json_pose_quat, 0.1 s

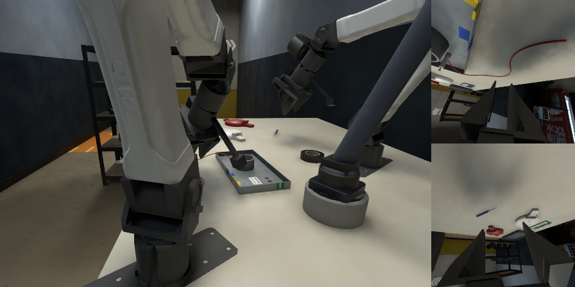R 320 -301 116, 58 4 -82, -16 98 -6, 75. L 282 113 47, 66 -5 -75, 5 100 -2, 28. Camera -164 385 241, 77 -57 -30, -60 -80 0
{"right": {"position": [0.320, -0.301, 0.116], "rotation": [0.303, -0.087, 0.949, -0.005], "gripper": 0.075}, "left": {"position": [0.282, 0.113, 0.047], "rotation": [0.353, 0.017, 0.935, -0.019], "gripper": 0.028}}

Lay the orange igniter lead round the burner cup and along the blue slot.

{"left": {"position": [0.288, 0.115, 0.031], "rotation": [0.344, 0.027, 0.938, -0.009]}}
